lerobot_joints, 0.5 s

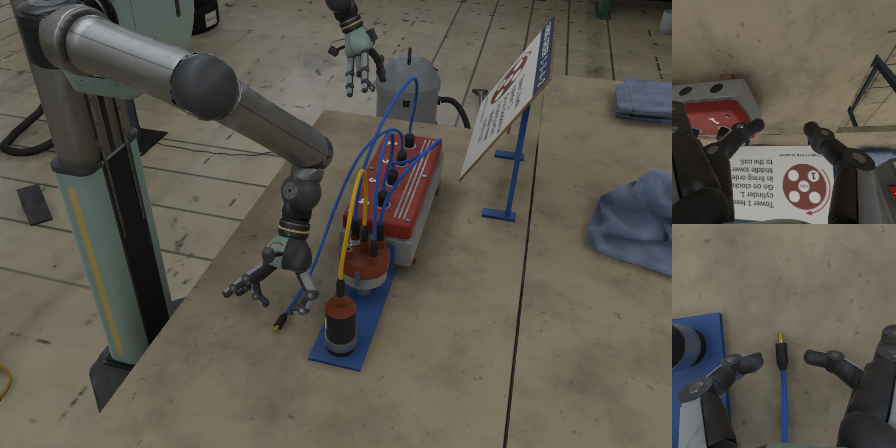R joints 90 20 -133 89 -78 -7 -15, 488 -316 836, -5 -53 -85, -100 8 1, 42, tips 0 -31 129, 23 103 129, 0 29 131, -23 99 132. L joints -12 82 11 121 -65 -15 12, 491 421 1003, 47 -10 -88, 21 98 0, 45, tips 0 32 145, 23 -103 129, 0 -31 146, -23 -100 131. Torso joints 798. Base. Camera 865 -1123 1682, -25 77 -59, 95 30 -1
{"right_j1.pos": 90.2, "right_j2.pos": 20.3, "right_j3.pos": -133.2, "right_j4.pos": 88.8, "right_j5.pos": -77.6, "right_j6.pos": -7.4, "right_j7.pos": -14.9, "right_grip.pos": 33, "right_thumb_x.pos": 0.0, "right_thumb_y.pos": -31.1, "right_thumb_z.pos": 128.5, "right_index_x.pos": 23.0, "right_index_y.pos": 102.6, "right_index_z.pos": 129.1, "right_middle_x.pos": 0.0, "right_middle_y.pos": 28.5, "right_middle_z.pos": 130.8, "right_ring_x.pos": -23.0, "right_ring_y.pos": 99.2, "right_ring_z.pos": 132.2, "left_j1.pos": -11.6, "left_j2.pos": 82.0, "left_j3.pos": 10.7, "left_j4.pos": 121.3, "left_j5.pos": -65.0, "left_j6.pos": -14.7, "left_j7.pos": 12.1, "left_grip.pos": 36, "left_thumb_x.pos": 0.0, "left_thumb_y.pos": 32.4, "left_thumb_z.pos": 144.7, "left_index_x.pos": 23.0, "left_index_y.pos": -102.6, "left_index_z.pos": 129.1, "left_middle_x.pos": 0.0, "left_middle_y.pos": -30.6, "left_middle_z.pos": 146.5, "left_ring_x.pos": -23.0, "left_ring_y.pos": -100.2, "left_ring_z.pos": 131.3, "t1.pos": 798.4, "forward.pos": 0.0, "left.pos": 0.0, "turn_left.pos": 0.0}

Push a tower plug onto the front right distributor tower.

{"right_j1.pos": 87.4, "right_j2.pos": 19.3, "right_j3.pos": -134.2, "right_j4.pos": 85.3, "right_j5.pos": -75.4, "right_j6.pos": -8.7, "right_j7.pos": -17.0, "right_grip.pos": 22, "right_thumb_x.pos": 0.0, "right_thumb_y.pos": -24.5, "right_thumb_z.pos": 129.0, "right_index_x.pos": 23.0, "right_index_y.pos": 103.0, "right_index_z.pos": 129.4, "right_middle_x.pos": 0.0, "right_middle_y.pos": 21.7, "right_middle_z.pos": 130.7, "right_ring_x.pos": -23.0, "right_ring_y.pos": 102.5, "right_ring_z.pos": 129.1, "left_j1.pos": -11.5, "left_j2.pos": 82.1, "left_j3.pos": 10.6, "left_j4.pos": 121.2, "left_j5.pos": -65.0, "left_j6.pos": -14.7, "left_j7.pos": 12.2, "left_grip.pos": 36, "left_thumb_x.pos": 0.0, "left_thumb_y.pos": 32.5, "left_thumb_z.pos": 144.7, "left_index_x.pos": 23.0, "left_index_y.pos": -102.6, "left_index_z.pos": 129.0, "left_middle_x.pos": 0.0, "left_middle_y.pos": -30.3, "left_middle_z.pos": 146.5, "left_ring_x.pos": -23.0, "left_ring_y.pos": -103.3, "left_ring_z.pos": 128.3, "t1.pos": 798.4, "forward.pos": 0.0, "left.pos": 0.0, "turn_left.pos": 0.0}
